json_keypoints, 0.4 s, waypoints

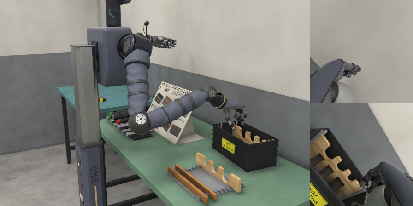R 439 -468 193, 26 -26 -93, 97 8 25, 22, tips 15 21 124, 15 73 125, 6 44 74, -10 40 66, -22 39 60. L 548 285 510, 68 -69 -24, -72 -70 -1, 96, tips 15 12 123, 21 -106 124, 4 -106 125, -13 -107 122, -28 -104 102. Base. Camera -469 -1413 637, 45 86 -26, 89 -46 -1
{"right": {"points": [407.9, -436.9, 305.1, 418.7, -469.8, 188.3, 459.1, -466.3, 198.6], "thumb": [14.8, 21.3, 123.9], "index": [15.0, 72.6, 125.3], "middle": [6.4, 43.6, 74.2], "ring": [-9.7, 40.5, 65.8], "little": [-21.5, 38.8, 59.7]}, "left": {"points": [467.0, 368.7, 539.0, 506.7, 245.0, 509.5, 589.9, 325.9, 510.4], "thumb": [15.0, 12.0, 123.1], "index": [21.1, -105.6, 124.2], "middle": [4.0, -106.2, 125.3], "ring": [-12.6, -106.9, 121.5], "little": [-28.1, -104.4, 102.2]}, "base": [0.0, 0.0, 0.000]}

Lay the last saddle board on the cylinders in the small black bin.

{"right": {"points": [362.6, -466.3, 305.8, 370.2, -483.1, 185.4, 406.1, -501.2, 197.5], "thumb": [14.9, 21.1, 123.9], "index": [14.8, 72.5, 125.2], "middle": [6.3, 43.2, 74.0], "ring": [-9.7, 40.4, 65.4], "little": [-21.3, 38.8, 59.7]}, "left": {"points": [467.5, 369.2, 539.1, 506.4, 245.1, 509.5, 590.1, 325.4, 510.5]}}
